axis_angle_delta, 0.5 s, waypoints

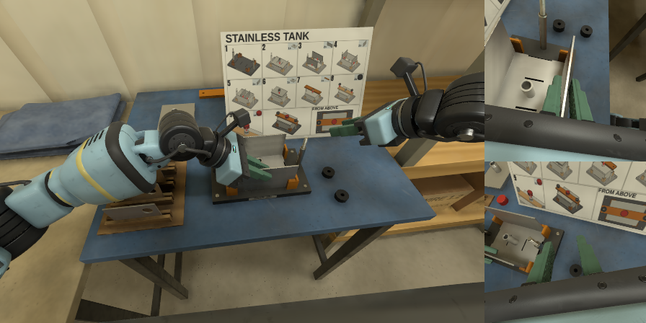R 521 -262 151, 63 37 -68, 50 -87 0, 34. L 465 -83 80, 3 -77 -64, -100 -4 0, 13. Base. Head -5 50. Camera 180 -7 465, 64 -6 -77, -9 -100 0

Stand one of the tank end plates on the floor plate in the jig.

right position: 0.3 3.0 3.0; rotation: -0.04 0.65 0.76 0.5; gripper: 2.4
left position: 0.3 3.0 3.0; rotation: 0.30 0.88 -0.36 0.3
base: 0.0 0.0 0.0
